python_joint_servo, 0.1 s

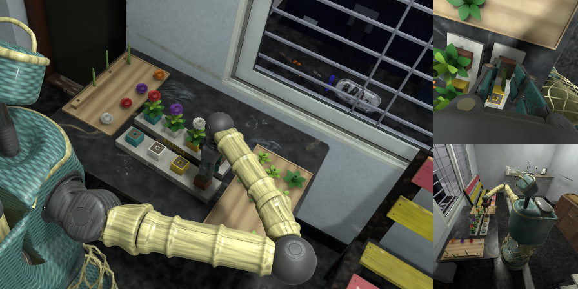R joints 129 76 52 134 96 84 -33, 512 -353 129, 0 0 -100, -100 5 0, 30. Torso joints 533. Base. Camera -382 -664 1428, 60 20 -77, 48 -86 15
arm.servo_j([2.247, 1.327, 0.902, 2.335, 1.673, 1.460, -0.576])
arm.gripper.move(0.030)
torso.move(0.533)
base.move(0.000, 0.000, 0.000)

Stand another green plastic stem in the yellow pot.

arm.servo_j([2.275, 1.326, 0.917, 2.331, 1.706, 1.486, -0.579])
